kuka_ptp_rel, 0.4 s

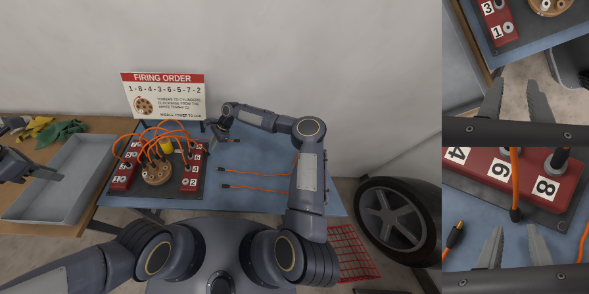R joints 3 70 48 68 -40 69 -73, 521 71 84, -21 39 -90, 88 47 0, 28. L joints -20 -28 -47 95 -29 88 -57, 217 499 312, 18 -9 -98, -43 -90 0, 28. Torso joints 495. Base. Head 3 53. Camera 46 5 701, 60 3 -80, 5 -100 0

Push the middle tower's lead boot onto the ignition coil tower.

R: PTP_REL {A1 -1.35, A2 3.59, A3 -2.01, A4 1.92, A5 -3.77, A6 -5.36, A7 2.89}
